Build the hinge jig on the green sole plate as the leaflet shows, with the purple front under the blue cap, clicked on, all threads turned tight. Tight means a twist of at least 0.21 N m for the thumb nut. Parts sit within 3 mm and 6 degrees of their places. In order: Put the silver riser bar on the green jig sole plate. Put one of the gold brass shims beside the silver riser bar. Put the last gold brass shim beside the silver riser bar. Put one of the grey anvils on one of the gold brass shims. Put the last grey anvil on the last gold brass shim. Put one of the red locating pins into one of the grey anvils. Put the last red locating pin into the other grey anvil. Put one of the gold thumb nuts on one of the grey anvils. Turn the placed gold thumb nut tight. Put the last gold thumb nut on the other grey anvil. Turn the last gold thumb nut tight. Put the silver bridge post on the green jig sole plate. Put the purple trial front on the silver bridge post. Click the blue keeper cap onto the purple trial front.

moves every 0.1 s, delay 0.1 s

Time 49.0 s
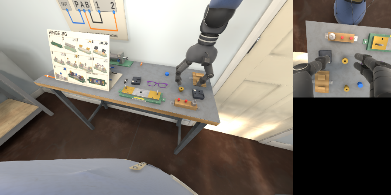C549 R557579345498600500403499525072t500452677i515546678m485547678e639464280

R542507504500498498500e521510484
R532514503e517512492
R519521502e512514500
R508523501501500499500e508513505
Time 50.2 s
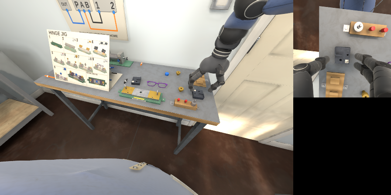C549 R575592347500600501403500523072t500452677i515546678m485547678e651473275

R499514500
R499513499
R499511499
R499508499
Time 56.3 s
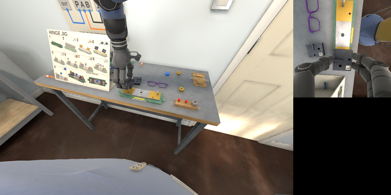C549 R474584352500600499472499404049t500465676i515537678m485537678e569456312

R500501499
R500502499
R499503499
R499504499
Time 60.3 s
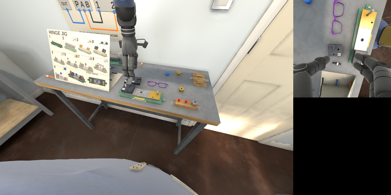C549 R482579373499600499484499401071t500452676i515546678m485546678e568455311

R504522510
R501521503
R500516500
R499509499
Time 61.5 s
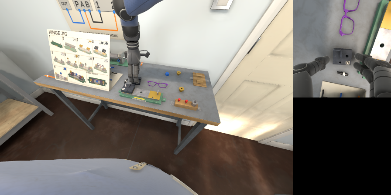C549 R484595379500600501488501401071t500452676i515546678m485546678e567464318

R499508499
R499507499
R500506499e498503503
hold
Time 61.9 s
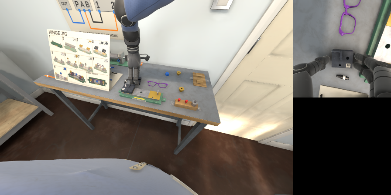C549 R484600379500600501488501401071t500452676i515546678m485546678e567466320

hold
hold
Rt500505500i500495500m500495500
hold
hold
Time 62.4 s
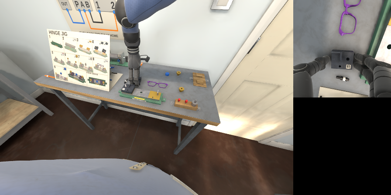C549 R484601379500600501488501401070t500453676i515546678m485545678e567466320

Rt500505500i500495500m500495500
Ri500495500m500495500
Rt500500501i500500501m500499500
Rt500511498i500492499m500492499
Rt500523494i500483496m500483496
Rt500532490i500475494m500475494
hold
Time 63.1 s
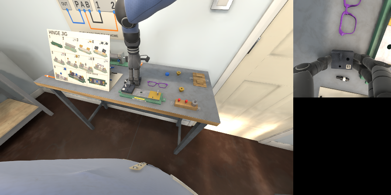C549 R484601379500600501488501401058t500460676i515540678m485540678e567466320

Rt500532490i500474494m500474494
hold
R499496499
R499492499
R499486499
R499481499
R499478499
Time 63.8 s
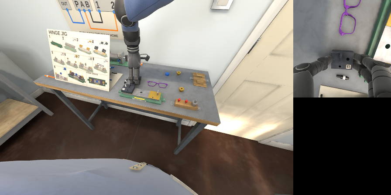C549 R484598378500600501488501401057t500460676i515540678m485540678e567465319

R499479499
R500484500
hold
hold
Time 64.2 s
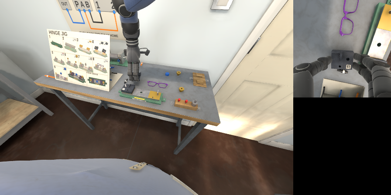C549 R484591378500600501488501401057t500460676i515540678m485540678e568461317

hold
R499497499
hold
hold
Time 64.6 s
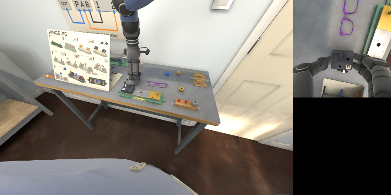C549 R484591378500600501488501401057t500460676i515540678m485540678e568461316

hold
R500487498
R501477497500498500500
R506472490500490500500e504482482
R512474482499481500500e508478477
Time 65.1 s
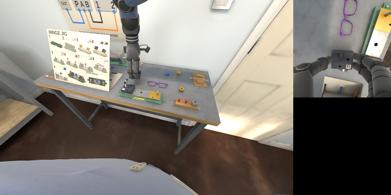C549 R484586378500600501489501401057t500460676i515540678m485540678e568459314

R517482475500474500500e514478476
R521492471500470499500
R523498470499467499500
R523498470499467500500
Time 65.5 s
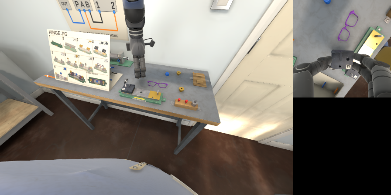C549 R491580369500600501525501403057t500460676i515540678m485540678e573449304

R522497470499467500500e518484477
R522497469499467499500e515484476
R521497469499468499500e515486476
R521498470499468500500e516487476
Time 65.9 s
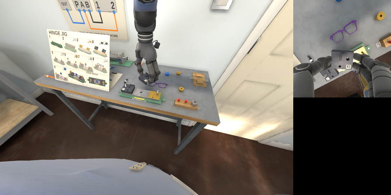C549 R501580356500600501569501427057t500460676i515540678m485540678e581442293

R519497473499471500500e514489478
R517499477499475499500e512492482
R511505485499483499500e507498493
R504509492500491500500e503502502
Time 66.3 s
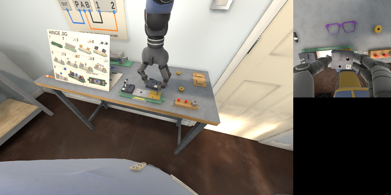C549 R510580344500600501593500464057t500460676i515540678m485540678e587437284

R500507497e501503505
Re500502503
hold
hold
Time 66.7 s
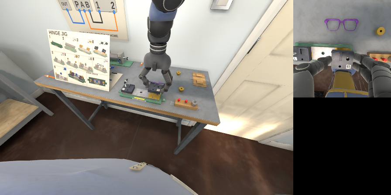C549 R511584342500600501596500471057t500460676i515540678m485540678e588437284

R499498499500500501500
R499500498
R499501498
R498502499501500500500
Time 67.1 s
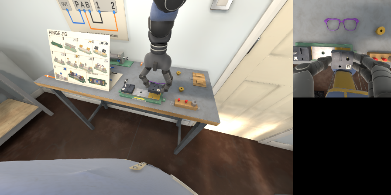C549 R511584342499600501596501471057t500460676i515540678m485540678e589438284

R498503500
R499504499
R499502499
hold
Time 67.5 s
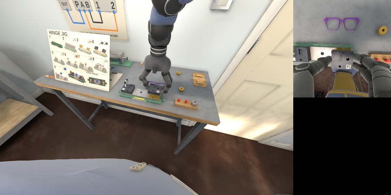C549 R511586342499600502596501471057t500460676i515540678m485540678e589439286

hold
R499503500
R498508500
R498511500
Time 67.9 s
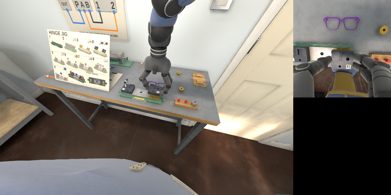C549 R511587342499600502596501471057t500460676i515540678m485540678e589439287

R498510500e498506508
R499508500e499505507
R499505499e499504506
R499502499e500502503
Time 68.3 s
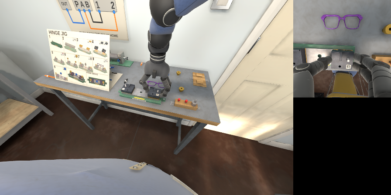C549 R511593342499600502596501471057t500460676i515540678m485540678e588442290

Re500501501
hold
hold
hold
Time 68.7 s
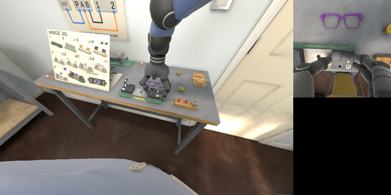C549 R511594342499600502596501471057t500460676i515540678m485540678e588442291

hold
R498498500
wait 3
R499499500t500516497i500487498m500487498
Rt500501500i500499500m500499500
Rt500498500i500501500m500501500
Rt500498500i500503500m500503500
Rt500497500i500503500m500503500
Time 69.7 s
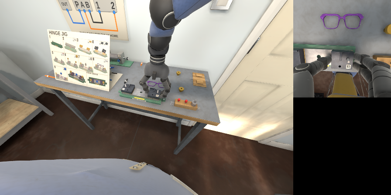C549 R511594342499600502596501471061t500457676i515542678m485542678e588442291

Rt500494500i500506500m500506500
Rt500494500i500505500
Rt500496500
hold
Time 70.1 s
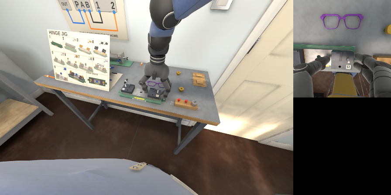C549 R511594342499600502596501471072t500452676i515547678m485547678e588442291

hold
R498496499
R498489499
R498482499499500499500
R499479499e499491487
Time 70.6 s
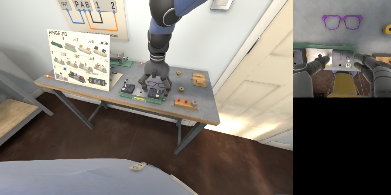C549 R511591342499600502596501471073t500451676i515547678m485548678e588441290

R499480500
R499483500
R499489500499500499500
R499495500
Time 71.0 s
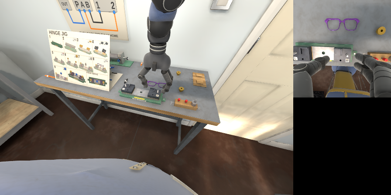C549 R511583342500600501596500471073t500451676i515547678m485548678e588438285

hold
hold
R501490498500503500500t500508500i500492500m500492500
R505483497500508500500t500512500i500488500m500488500
